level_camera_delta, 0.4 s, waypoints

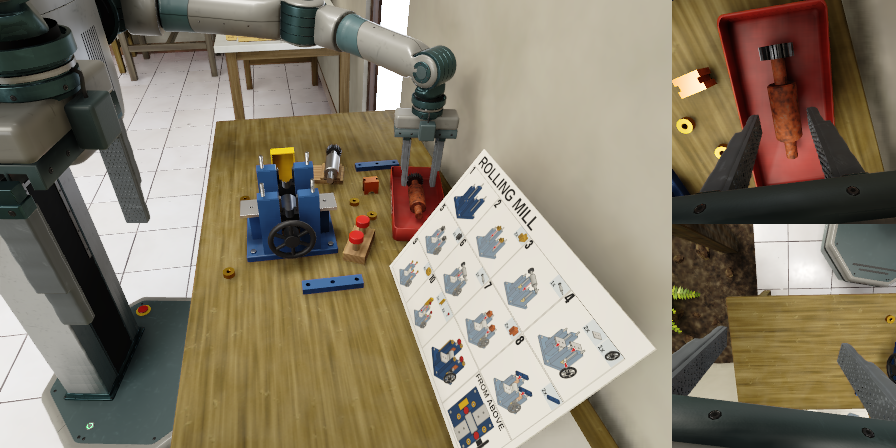R -219 286 315, 0 100 0, 2 0 100, 128. L 189 551 864, 1 100 0, 100 0 -7, 53. Base. Camera 1424, 0 62 79, 100 0 0

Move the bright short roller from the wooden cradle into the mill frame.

R500499501 L373455584500499501500 B500500500
